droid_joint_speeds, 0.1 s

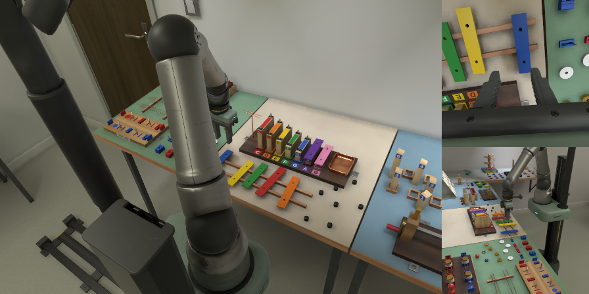R joints -46 25 -17 114 11 43 28, 431 243 123, 0 0 -100, 10 99 0, 42. Torso joints 508. Base. Camera -235 -284 810, 59 48 -65, 55 -83 -12

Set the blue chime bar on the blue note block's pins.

[0.05, 0.35, 0.19, 0.09, 0.11, -0.43, -0.13, 0.62, 0.001, 0.000, 0.000, 0.00]
